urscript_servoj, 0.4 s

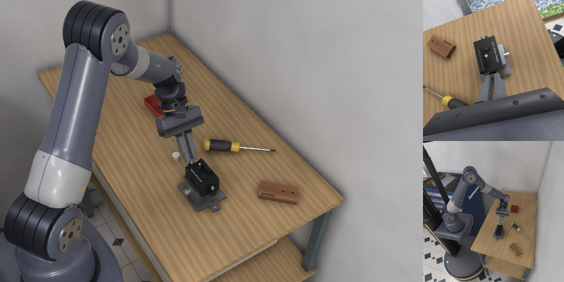R joints -27 44 86 -28 70 -44, 467 92 80, -5 -53 -85, -100 9 1, 8. Torso joints 455. Base. Camera -57 -607 997, 46 54 -70, 78 -62 4
servoj([-0.4641, 0.7735, 1.5077, -0.4965, 1.2275, -0.7646])
rq_move(237)
set_torso([0.455])
set_base([0.000, 0.000, 0.0000])

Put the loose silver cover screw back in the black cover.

servoj([-0.4580, 0.7773, 1.5137, -0.5008, 1.2168, -0.7642])
rq_move(242)
set_base([0.000, 0.000, -0.0005])
